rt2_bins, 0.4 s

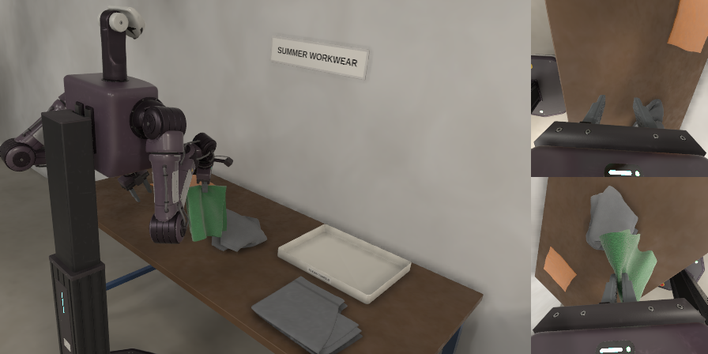R 352 -80 1084, 28 26 -93, -67 -64 -38, 8. L 278 221 969, 43 -2 -90, 90 -2 43, 50. Base. Camera -675 -1276 1757, 70 62 -36, 68 -73 8

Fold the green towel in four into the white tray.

0 129 128 128 128 128 128 245 128 128 128 128 128 128 139 155 44 130
